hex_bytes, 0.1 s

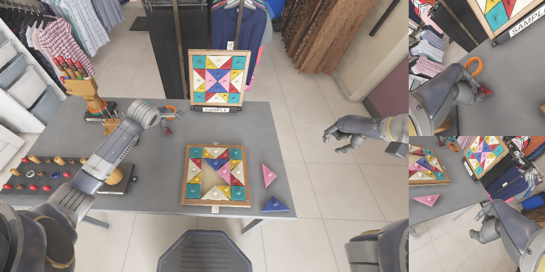R 400 467 295, 0 100 0, -54 0 84, 15, tips 15 26 124, 15 68 125, 7 44 75, -10 40 66, -21 39 60. L -166 591 463, 0 100 0, 3 0 -100, 4, tips 15 -31 125, 16 -58 126, 6 -43 74, -10 -40 66, -21 -39 59. Base. Head 2 55. Camera 619, 0 82 57, 100 0 0

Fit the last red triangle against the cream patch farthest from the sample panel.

800800800800800800D8E8008008008008008008008008008008008008008008008047FF7C4800800800FFF8067C97EB80782C7F28008027E38008007F38057FF7ED800800800800800
